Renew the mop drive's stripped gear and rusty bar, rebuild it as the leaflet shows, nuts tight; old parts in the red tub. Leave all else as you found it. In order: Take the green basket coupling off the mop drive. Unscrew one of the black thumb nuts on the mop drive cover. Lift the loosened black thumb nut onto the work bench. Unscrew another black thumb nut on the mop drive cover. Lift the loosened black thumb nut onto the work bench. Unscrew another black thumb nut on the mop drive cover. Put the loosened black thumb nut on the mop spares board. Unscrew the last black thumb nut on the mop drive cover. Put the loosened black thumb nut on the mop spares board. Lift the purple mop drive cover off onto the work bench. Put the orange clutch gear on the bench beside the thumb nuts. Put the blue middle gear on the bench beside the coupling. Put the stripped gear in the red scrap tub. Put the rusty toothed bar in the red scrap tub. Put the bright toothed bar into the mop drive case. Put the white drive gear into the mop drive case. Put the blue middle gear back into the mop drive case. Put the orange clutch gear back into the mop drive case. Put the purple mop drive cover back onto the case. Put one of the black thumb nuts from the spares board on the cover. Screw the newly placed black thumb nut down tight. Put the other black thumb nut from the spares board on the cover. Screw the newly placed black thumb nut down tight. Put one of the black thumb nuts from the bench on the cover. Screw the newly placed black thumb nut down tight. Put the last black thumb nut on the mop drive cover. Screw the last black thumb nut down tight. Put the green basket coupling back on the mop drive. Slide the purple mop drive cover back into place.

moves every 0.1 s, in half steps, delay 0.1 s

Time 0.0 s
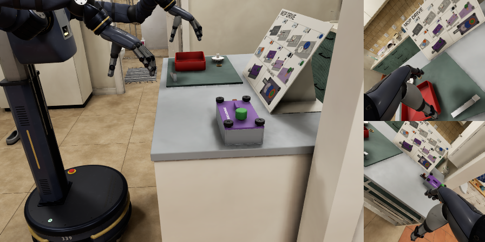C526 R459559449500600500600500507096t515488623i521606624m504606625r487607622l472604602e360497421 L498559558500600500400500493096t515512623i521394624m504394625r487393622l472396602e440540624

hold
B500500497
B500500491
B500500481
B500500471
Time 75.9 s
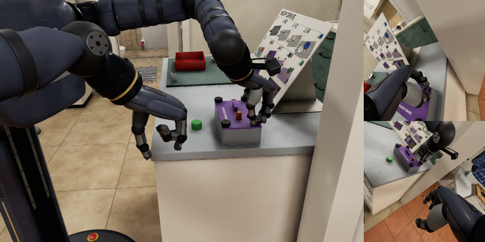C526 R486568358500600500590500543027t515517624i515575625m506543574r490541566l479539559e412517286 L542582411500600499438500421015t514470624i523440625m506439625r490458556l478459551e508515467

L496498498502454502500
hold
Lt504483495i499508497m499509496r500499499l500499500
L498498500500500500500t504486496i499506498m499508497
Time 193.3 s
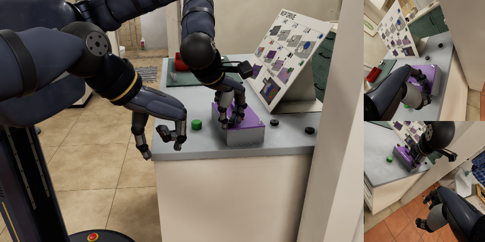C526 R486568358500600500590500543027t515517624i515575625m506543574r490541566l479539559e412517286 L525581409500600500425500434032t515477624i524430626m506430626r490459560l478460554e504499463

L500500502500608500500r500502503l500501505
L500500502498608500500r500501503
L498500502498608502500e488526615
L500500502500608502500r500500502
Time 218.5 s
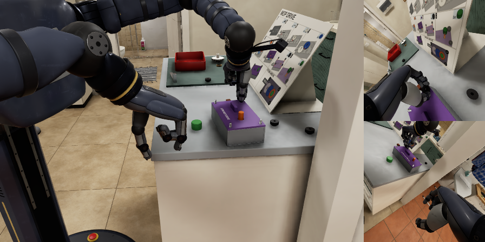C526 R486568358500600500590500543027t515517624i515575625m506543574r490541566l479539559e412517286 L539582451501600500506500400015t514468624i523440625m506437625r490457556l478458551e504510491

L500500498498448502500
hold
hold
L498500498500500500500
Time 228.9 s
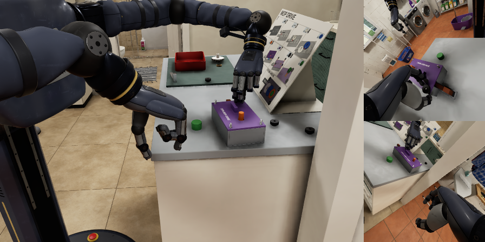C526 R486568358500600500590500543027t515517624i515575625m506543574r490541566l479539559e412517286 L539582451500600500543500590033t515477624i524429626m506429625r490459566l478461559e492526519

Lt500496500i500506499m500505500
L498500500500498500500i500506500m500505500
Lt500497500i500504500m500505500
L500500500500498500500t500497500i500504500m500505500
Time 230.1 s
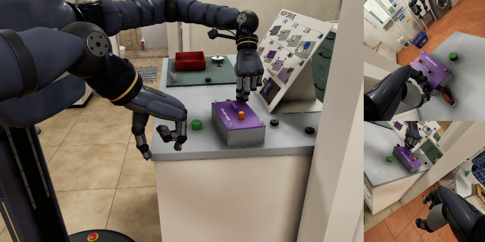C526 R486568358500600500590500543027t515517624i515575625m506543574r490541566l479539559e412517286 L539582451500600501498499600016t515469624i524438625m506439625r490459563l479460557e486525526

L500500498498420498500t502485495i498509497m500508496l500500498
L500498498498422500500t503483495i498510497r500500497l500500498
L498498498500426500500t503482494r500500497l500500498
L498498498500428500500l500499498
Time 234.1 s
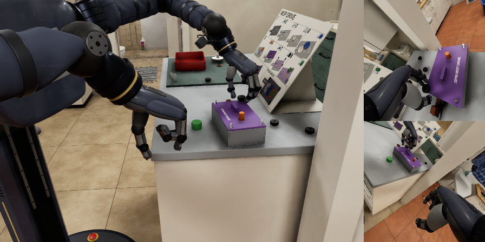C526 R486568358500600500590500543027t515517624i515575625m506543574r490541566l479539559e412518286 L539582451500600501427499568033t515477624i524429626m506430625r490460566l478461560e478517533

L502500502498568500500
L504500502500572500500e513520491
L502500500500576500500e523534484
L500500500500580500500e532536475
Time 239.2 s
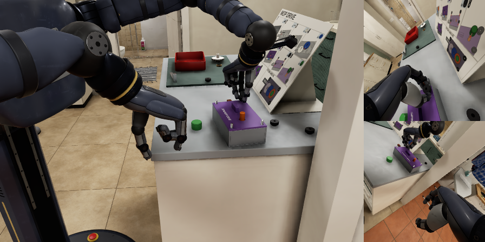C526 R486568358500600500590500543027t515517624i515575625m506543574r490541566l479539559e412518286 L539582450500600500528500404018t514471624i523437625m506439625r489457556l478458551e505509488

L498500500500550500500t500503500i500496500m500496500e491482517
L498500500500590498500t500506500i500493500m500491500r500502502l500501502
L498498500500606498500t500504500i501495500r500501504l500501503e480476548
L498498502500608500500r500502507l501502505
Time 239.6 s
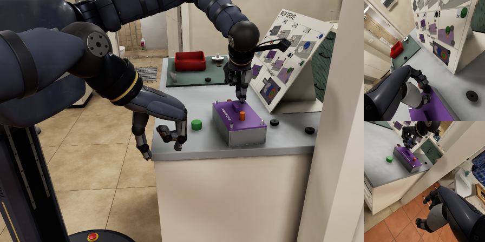C526 R486568358500600500590500543027t515517624i515575625m506543574r490541566l479539559e412518286 L539582450500600500471500404030t514476624i523431626m506431625r490458558l478459553e502505494

L500500500500608500500t501501500l501501503
L500502500500608500500r500500504e463518585
L500500500500608500500r500500502l500500502e452538602
L498498502500608500500r500500502
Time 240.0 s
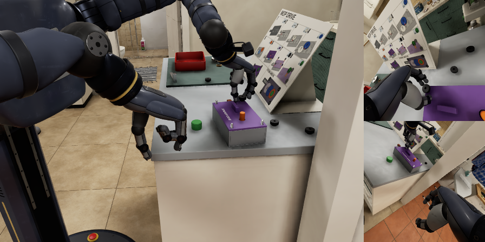C526 R486568358500600500590500543027t515517624i515575625m506543574r490541566l479539559e412518286 L539582450499600500410500457032t515476624i524430625m506429625r490459563l478460556e494508513

L498500504500606500500
L500500502498602500500r500500502l500500501
L502500502498592500500
L504500502498580500500r500501501l501500501
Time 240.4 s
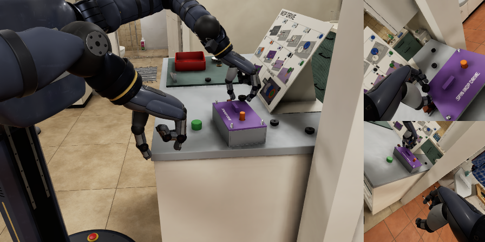C526 R486568358500600500590500543027t515517624i515575625m506543574r490541566l479539559e412518286 L539582451500600501405499532032t515477624i524430625m506429625r490459565l478460558e482515529

L502500502498574500500
L502500502498570500500
L504498502498568500500l500501501
L504498502498568502500e506518498
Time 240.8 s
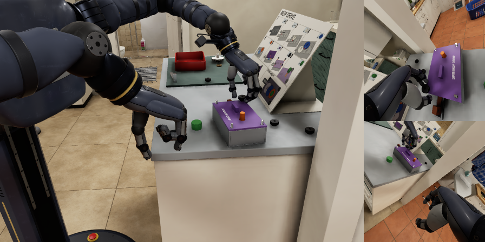C526 R486568358500600500590500543027t515517624i515575625m506543574r490541566l479539559e412518286 L539582451500600501431499573032t515477624i524430625m506429625r490460566l479460559e478517533

L502500502498570502500
L502502500500574500500e525528482
L502498498500578498500e532536475
L500500500500588500500
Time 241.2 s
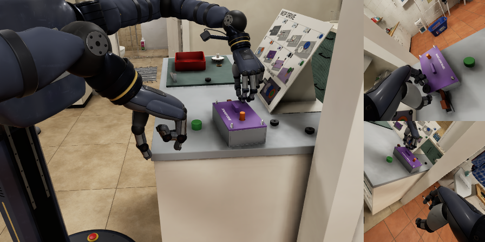C526 R486568358500600500590500543027t515517624i515575625m506543574r490541566l479539559e412518286 L539582451500600501487499599032t515477624i524430625m506429625r490460566l478461559e483524529

L502500500498598500500
L502500498498576500500
L500500498500544500500
L498500502502520500500
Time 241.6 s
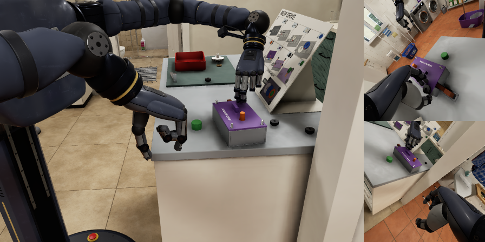C526 R486568358500600500590500543027t515517624i515575625m506543574r490541566l479539559e412518286 L540582450500600499541501591032t515477624i524430625m506429625r490460566l478461559e492526520

hold
L500500500
hold
hold
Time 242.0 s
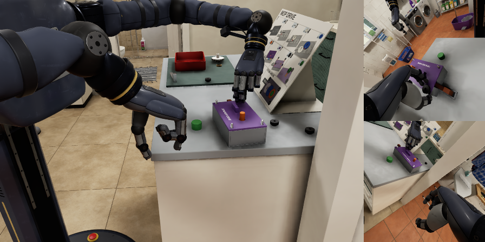C526 R486568358500600500590500543027t515517624i515575625m506543574r490541566l479539559e412518286 L540582451500600500543500590032t515477624i524430625m506429625r490460566l478461559e492526519

hold
Lt500495500i500505500m500505500
hold
L500500500500498500500i500505500m500505500
Lt500496500i500505500m500505500
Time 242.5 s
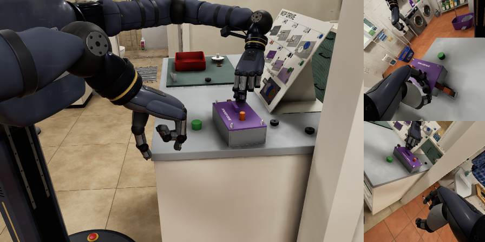C526 R486568358500600500590500543027t515517624i515575625m506543574r490541566l479539559e412518286 L540582451500600500543500590025t515473624i524434625m506433625r490460566l478461559e492526519

Lt500496500i500505500m500505500
L500500500500498500500t500496500i500505500m500505500
Lt500501500i500501500m500506500
L500500500500490500500t500495499i499503499m500502499
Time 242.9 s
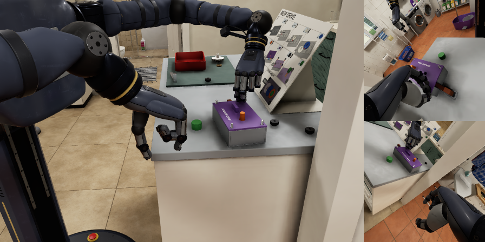C526 R486568358500600500590500543027t515517624i515575625m506543574r490541566l479539559e412518286 L540582450500600500541500591018t515471625i524438626m506438626r490460566l478461559e492526519

L500500502500452500500t501487496i499507497m500505497r500499498l501500498
L500500502500412500500t502481494i498509497m500507496r500500497
L498500502500406500500t502481494m500508496l501499497
L496498502500414498500t503480494i498510497m500509496r500500497
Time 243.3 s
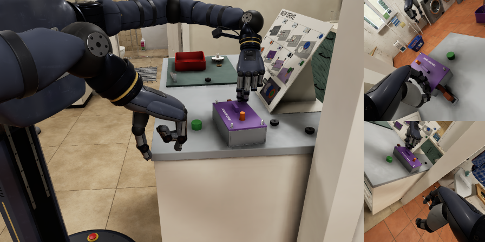C526 R486568358500600500590500543027t515517624i515575625m506543574r490541566l479539559e412518286 L540582451500600501507499600016t515470624i524439625m506439625r490460564l479461558e486526526

L498498500500420498500t503481494r500500497l501499498e462488531
L500500498498424500500l500500498
L498498498498426500500m499509496r500500497l500500498
L498498498500426500500
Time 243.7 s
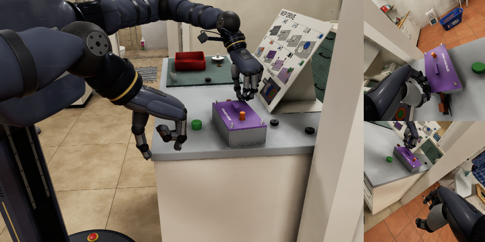C526 R486568358500600500590500543027t515517624i515575625m506543574r490541566l479539559e412518286 L539582451500600500442500581016t515469624i524439625m507439625r490460561l479460555e478524534

L500500498500424500500r500499497l500499498
L500500496502424500500
L500500496502420500500
L500500498502406500500r500499498l500499498
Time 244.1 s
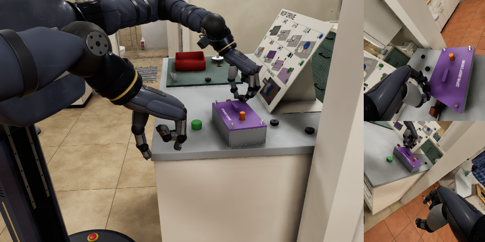C526 R486568358500600500590500543027t515517624i515575625m506543574r490541566l479539559e412518286 L539582451499600500407499537016t514469624i524439625m506439625r490459558l478459553e481524531

L502500498500396500500e561494437
L502500498502390500500
L502498498502388500500t504481494r500499499e569492408
L500500498502386502500
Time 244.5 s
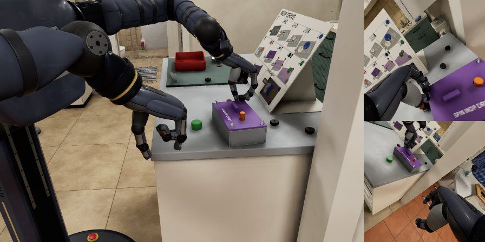C526 R486568358500600500590500543027t515517624i515575625m506543574r490541566l479539559e412518286 L539582450500600499408500460015t514469624i524440625m506438625r490458556l478458551e494523516

L500500498502386502500e552482405
L500500496502388504500e542448404
L500500498502388504500e530430405
L500500498502386502500e519436414
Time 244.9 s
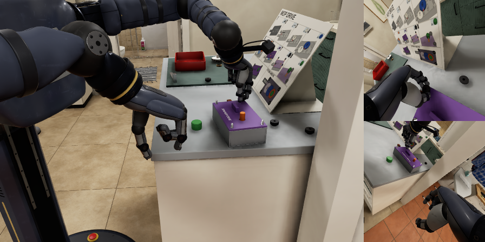C526 R486568358500600500590500543027t515517624i515575625m506543574r490541566l479539559e412518286 L540582450500600499470499405015t514469624i524440625m506438625r490458556l478458551e503514496

L500498498502398502500e512462433
L500498498502440502500t505481494r500499500
L500498500500480502500
Lt505484495i498507498
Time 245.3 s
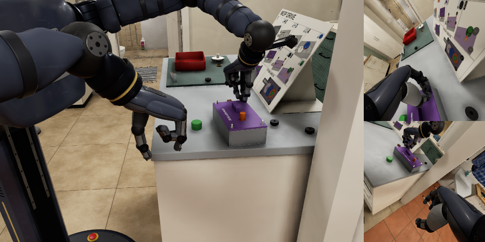C526 R486568358500600500590500543027t515517624i515575625m506543574r490541566l479539559e412518286 L540582450500600500528500404015t515469624i524440625m506438625r490457556l478458551e505510487

Lt504487496i499506498m500507497
Lt502490497i499504498m500505498
Lt500497499i500502499m500501499
Lt499501500i500499500m500499500
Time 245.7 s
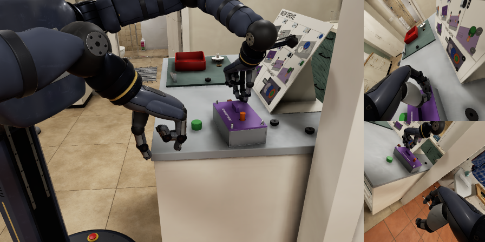C526 R486568358500600500590500543027t515517624i515575625m506543574r490541566l479539559e412518286 L540582450500600500529500404017t515470624i524439625m506438625r490457556l478458551e505510487

L500498500500504500500t499502500i500498500m500498500
L500500500500516500500t500503500i500497500m500497500e498490500
L500500500500554500500t500504500i500495500m500495500
L498500500500590500500t500505500i500493500m500493500r500500503l500500503
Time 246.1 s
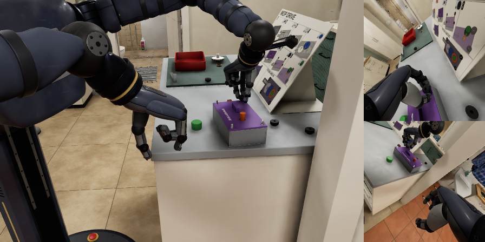C526 R486568358500600500590500543027t515517624i515575625m506543574r490541566l479539559e412518286 L540582450500600500509500400024t515474624i524435625m506435625r490457556l478458551e504508489

L496498500500606500500m500495500r500502506l501502505e480478550
L498498502500608500500t500502500r500502504l500501503
L498500500500608500500r500502506l501502505
L498502500500608500500r500501505e461516590
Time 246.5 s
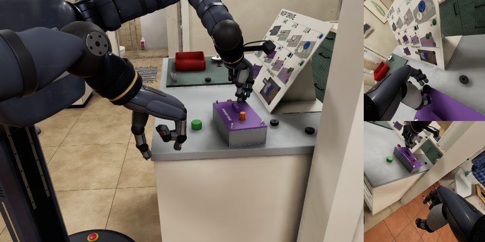C526 R486568358500600500590500543027t515517624i515575625m506543574r490541566l479539559e412518286 L539581450500600500433500425032t515477624i524430625m506430625r490459561l478460555e499505502

L500500500498608500500l501501504
L500500502498608500500e442546603
L498500502500606500500
L500500504500602498500
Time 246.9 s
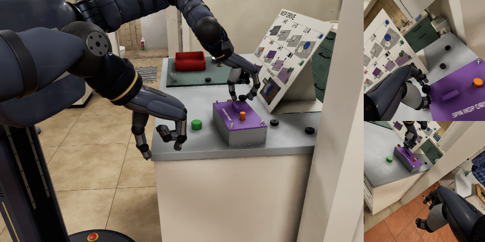C526 R486568358500600500590500543027t515517624i515575625m506543574r490541566l479539559e412518286 L539582450499600501400499498033t515477624i524430625m506430625r490460566l479461559e487513523

L502498502498592498500
L502500502498580500500
L502500502498574502500e478504520
L502500502498570502500
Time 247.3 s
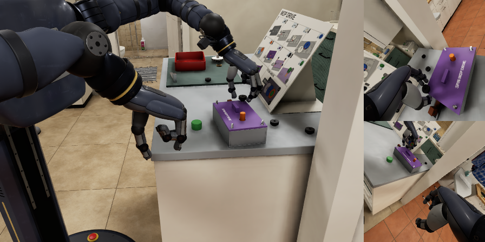C526 R486568358500600500590500543027t515517624i515575625m506543574r490541566l479539559e412518286 L539582450500600501420499559033t515477624i524430625m506430625r490460566l479461559e479516532

L502500502498568500500
L502500502498568500500e506520498
L504500502500570500500e515530491
L502500502500574500500e525532482
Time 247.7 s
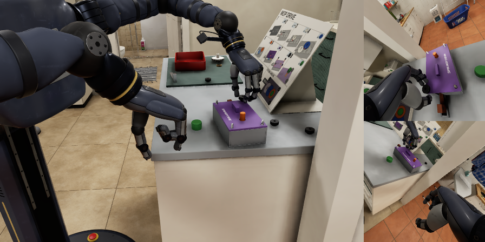C526 R486568358500600500590500543027t515517624i515575625m506543574r490541566l479539559e412518286 L540581451500600501460499592033t515477624i524430625m506430625r490460566l479461559e480520531

L500500500498582500500
L500500498500594500500
L502500498500596500500
L502500498500570502500
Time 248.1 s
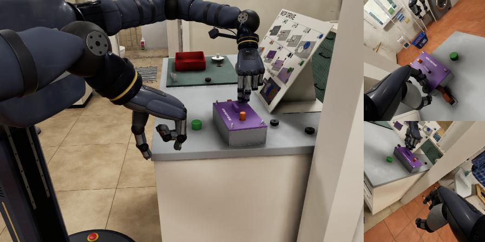C526 R486568358500600500590500543027t515517624i515575625m506543574r490541566l479539559e412518286 L540581450500600500526500596033t515477624i524430625m506430625r490460566l479461559e490524522

L500500498500538500500
L498500502500516500500
hold
hold
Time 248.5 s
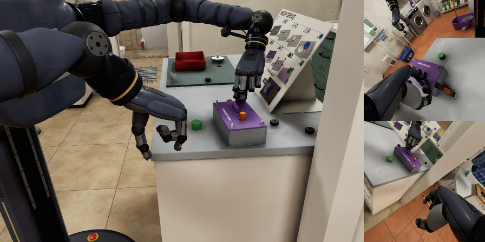C526 R486568358500600500590500543027t515517624i515575625m506543574r490541566l479539559e412518286 L540581450500600500543501590033t515477624i524430625m506430625r490460566l479461559e492524519

hold
Lt500495500i500505500m500505500
hold
Lt500495500i500505500m500505500
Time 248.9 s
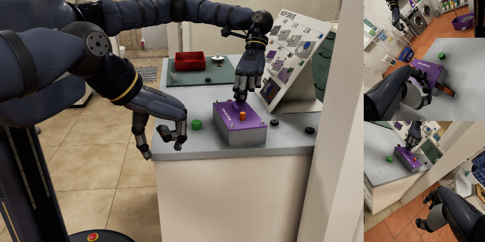C526 R486568358500600500590500543027t515517624i515575625m506543574r490541566l479539559e412518286 L540581450500600500543500590026t515474624i524433625m506433625r490460566l479461559e492524518

L500500500500498500500t500496500i500505500m500505500
Lt500496500i500505500m500505500
L500500500500498500500t500496500i500505500m500505500
Lt500501500i499506500m500500499
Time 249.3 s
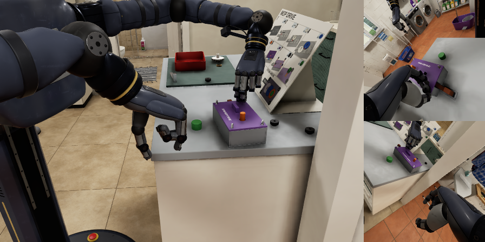C526 R486568358500600500590500543027t515517624i515575625m506543574r490541566l479539559e412518286 L540581450500600500542500591018t515471625i524438626m506437626r490460566l479461559e492524519

L500500500500490500500t501495498i499502499m500503498
L500500502502450500500t501487496i499505498m500506497r500500498l500500498
L500500502502412500500t502481494i498507497m499509497r500500497
L498498502500406498500t502485496i499506498m499508498l501500497
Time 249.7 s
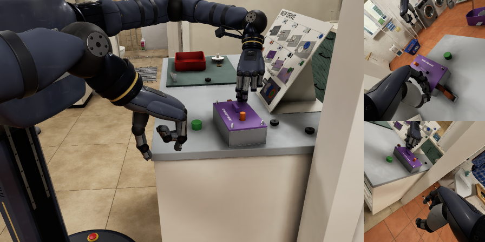C526 R486568358500600500590500543027t515517624i515575625m506543574r490541566l479539559e412518286 L540582450499600501507499600016t515469624i524439625m506438625r490460564l479461558e487524525

L498498500498414498500t502484496i498508498m499509497r500500497
L498500498498420498500t502482495i498509497m500510496r500500497l501499498
L498500498500424500500t502482494l500500498
L498498498500426500500r500500497l500500498e487486509
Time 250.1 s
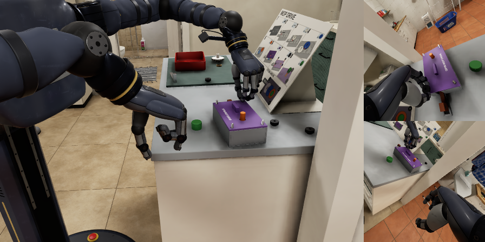C526 R486568358500600500590500543027t515517624i515575625m506543574r490541566l479539559e412518286 L540581450500600500448500585015t514469624i523440625m506438625r490460561l479460555e479524533

L500500498500426500500l500500498
L498500500500424500500
L498500498500424500500t504481494i499508497r499499498l500499498
L500500498500420500500
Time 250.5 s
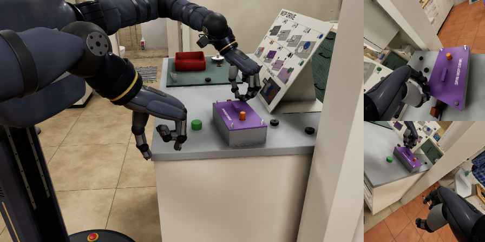C526 R486568358500600500590500543027t515517624i515575625m506543574r490541566l479539559e412518286 L539581450500600500413500550015t514469624i523440625m506438625r491460559l479460553e479522533

L500500498502406500500
L500500498502396502500r500499498l500499499
L500500496500390502500
L500500498502388500500
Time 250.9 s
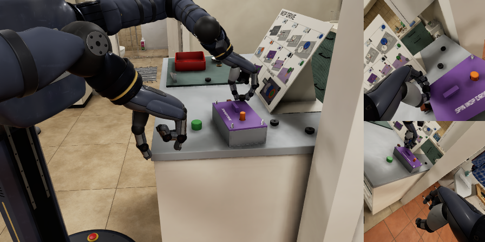C526 R486568358500600500590500543027t515517624i515575625m506543574r490541566l479539559e412518286 L539581450500600499402499480015t514469624i524440625m506438625r490459557l478459552e488521524

L500500498502386500500e562496402
L500500498502386502500r500498499e552484403
L500500498502388504500e540456404
L500500498502388504500e528438407
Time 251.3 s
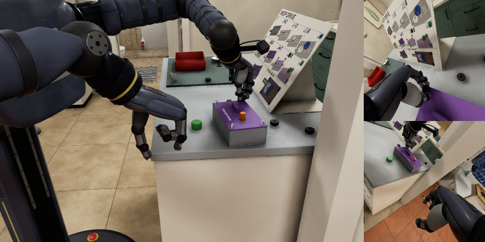C526 R486568358500600500590500543027t515517624i515575625m506543574r490541566l479539559e412518286 L540581450501600499460499408015t514469624i524440625m506438625r490457556l478459551e502516500

L500498498502386502500e519444414
L500498498502396502500e513470435
L500498498500438502500
hold
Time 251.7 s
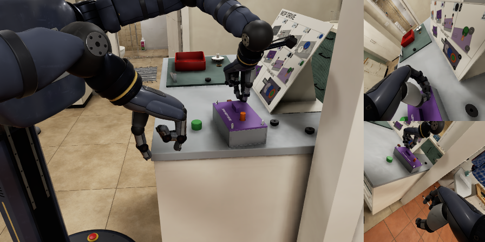C526 R486568358500600500590500543027t515517624i515575625m506543574r490541566l479539559e412518286 L540581450501600500526500403015t514469624i524440625m506438625r490457556l478459551e505509488

hold
hold
hold
hold
hold
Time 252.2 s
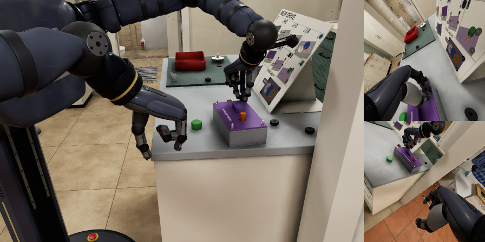C526 R486568358500600500590500543027t515517624i515575625m506543574r490541566l479539559e412518286 L540581450500600500529500404015t515469624i524439625m506438625r490457556l478459551e505509487

hold
Lt502487496i499506498m500507497
Lt500496499i500502499m500502499
L498498498500504500500t500501500i500499500m500499500
L498498498500514500500t500502500i500498500m500498500
L498498500500550500500t500503500i499497500m500497500e493484515
L498498500500588500500t500504500i500495500m500496500
L498500500500604500500t500506500i500493500m500494500r500501502l500501504
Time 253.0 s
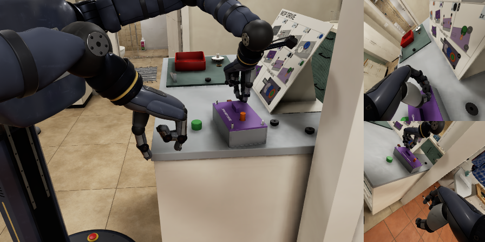C526 R486568358500600500590500543027t515517624i515575625m506543574r490541566l479539559e412518286 L540581450500600500511500401020t515471624i524436625m506435626r490457556l478459551e504508489

L498500502500608500500i500495500r500502506l500501503e475482558
L498500502500608500500t500503500r500502504l501503504
L498500500500608500500r500502506l501501504e462516592
L498500500498608500500r500501505l501501504
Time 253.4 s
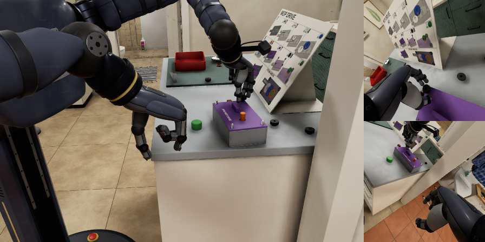C526 R486568358500600500590500543027t515517624i515575625m506543574r490541566l479539559e412518286 L539581450500600500427500431032t515477624i524430625m506429626r490459560l479461555e497506507

L498500502498608500500e444544601
L500500504500606500500l500500502
L500500504500602500500r500500502
L500500502498592498500
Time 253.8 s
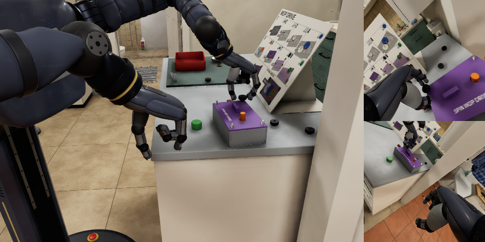C526 R486568358500600500590500543027t515517624i515575625m506543574r490541566l479539559e412518286 L539581450499600501400499507032t515477624i524430625m506429626r490460565l479461559e485514526

L502500502498580500500
L502502502498574502500
L502500502498570502500e487502511
L502500502498568500500
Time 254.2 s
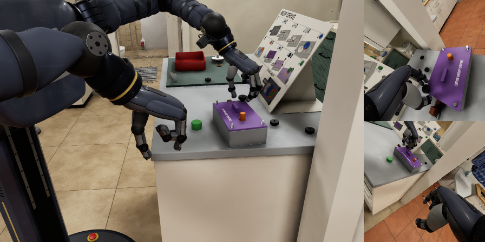C526 R486568358500600500590500543027t515517624i515575625m506543574r490541566l479539559e412518286 L539581450500600501423499563032t515477624i524430625m506429626r490460566l479461559e479517532

L504498502498568500500e504518500
L502502502500572500500e513532493
L500502502500576500500
L502500500498580500500e532526473
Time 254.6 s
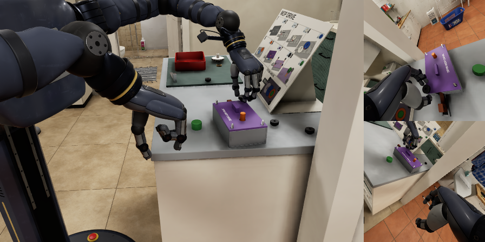C526 R486568358500600500590500543027t515517624i515575625m506543574r490541566l479539559e412518286 L539581450500600501459499591032t515477624i524430625m506429626r490460566l479461559e480520532

L502498498498592500500
L500500498500598500500
L500498498500574500500
L500500500500542500500
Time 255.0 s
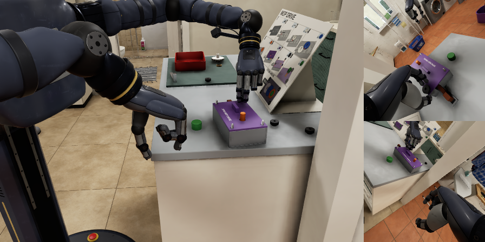C526 R486568358500600500590500543027t515517624i515575625m506543574r490541566l479539559e412518286 L540581450500600500525500597032t515477624i524430625m506429626r490460566l479461559e489524523

hold
L498500500502504500500
hold
hold
